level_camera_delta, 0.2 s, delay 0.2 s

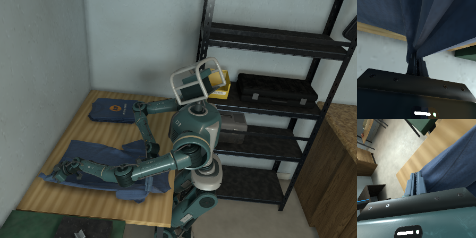R -49 1137 1042, -2 69 -72, -81 41 42, 3. L -570 1155 1088, -82 57 3, -4 0 -100, 3. Base. Camera 2025, 5 55 83, 100 -9 0

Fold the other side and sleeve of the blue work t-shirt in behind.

R503494520505522473498 L502496513500500500499 B500500500
